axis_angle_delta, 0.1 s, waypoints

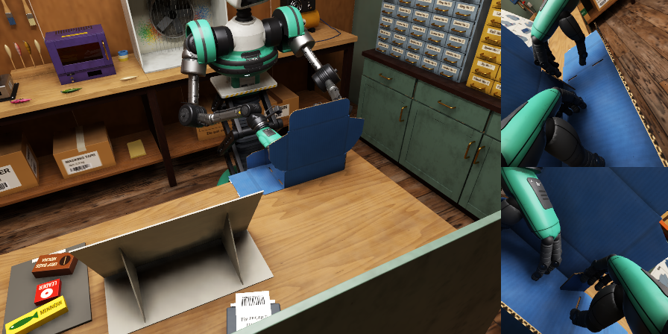R 603 -99 855, 34 5 -94, 92 17 34, 47, tips 15 17 125, 21 77 125, 4 81 125, -13 78 121, -27 80 109. L 603 31 816, 2 -1 -100, -22 98 -1, 83, tips 15 4 125, 21 -93 126, 4 -94 125, -13 -97 122, -27 -96 107. Base. Camera 1536 -544 1584, -77 27 -58, 37 93 -6

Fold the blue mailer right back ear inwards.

right position: -1.3 -1.9 2.5; rotation: -0.07 0.57 0.82 5.5; gripper: 5.4; thumb: 0.0 -0.3 0.0; index: 0.0 0.3 0.0; middle: 0.0 0.2 0.0; ring: 0.0 0.3 0.0; little: 0.0 0.2 0.0
left position: 0.0 0.2 -1.8; rotation: 0.69 0.70 -0.20 0.9; gripper: 7.9; thumb: 0.0 -0.6 0.1; index: 0.0 0.0 -0.1; middle: 0.0 0.0 0.1; ring: 0.0 0.1 0.0; little: 0.0 -0.1 0.0
base: 0.0 0.0 0.0
